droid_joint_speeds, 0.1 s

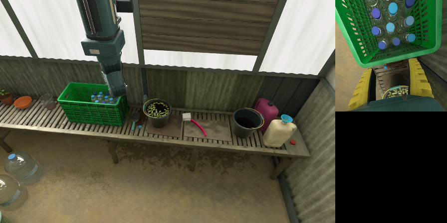R joints -33 -24 59 55 0 -91 -59, 325 137 351, 0 0 -100, 100 2 0, 78. Torso joints 667. Base. Camera -968 -452 1520, 69 8 -72, 11 -99 0

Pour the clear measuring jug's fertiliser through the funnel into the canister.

[0.00, 0.00, 0.00, 0.00, 0.00, 0.00, 0.00, 0.16, 0.000, 0.000, 0.044, 0.00]
